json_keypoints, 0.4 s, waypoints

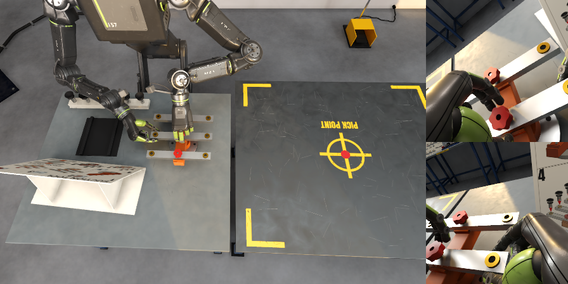R 431 107 81, 2 84 -54, 100 -2 -1, 14, tips 15 25 124, 15 64 125, 6 45 62, -10 43 56, -22 42 51. L 427 213 106, 0 -1 -100, -100 -9 0, 41, tips 15 -19 124, 24 -75 125, 6 -74 125, -10 -41 66, -21 -39 59. Base. Camera 897 385 965, -45 -4 -89, -5 100 -3
{"right": {"points": [428.7, 6.0, 146.2, 413.8, 107.2, 81.2, 447.7, 106.4, 81.0], "thumb": [14.5, 25.4, 123.7], "index": [15.1, 63.6, 125.0], "middle": [6.4, 44.9, 62.4], "ring": [-10.5, 43.0, 55.6], "little": [-21.8, 41.5, 51.2]}, "left": {"points": [426.5, 214.6, 226.4, 396.5, 210.3, 106.4, 456.8, 215.7, 106.4], "thumb": [15.3, -19.2, 124.0], "index": [23.7, -75.0, 125.0], "middle": [5.9, -74.4, 125.2], "ring": [-9.7, -40.5, 66.0], "little": [-21.0, -39.3, 59.5]}, "base": [0.0, 0.0, 0.000]}

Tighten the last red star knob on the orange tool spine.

{"right": {"points": [428.6, 7.0, 146.7, 421.3, 107.6, 81.1, 441.5, 107.0, 81.0], "thumb": [19.5, 61.5, 108.9], "index": [21.4, 33.7, 111.1], "middle": [6.3, 45.0, 62.4], "ring": [-9.8, 42.5, 55.9], "little": [-20.9, 40.6, 51.9]}, "left": {"points": [426.5, 213.7, 226.2, 403.7, 202.8, 106.3, 448.7, 222.8, 106.1], "thumb": [15.3, -24.4, 124.0], "index": [23.7, -68.7, 125.0], "middle": [5.9, -66.5, 125.2], "ring": [-9.8, -39.9, 65.4], "little": [-20.7, -39.3, 59.5]}, "base": [0.5, 0.3, 0.000]}
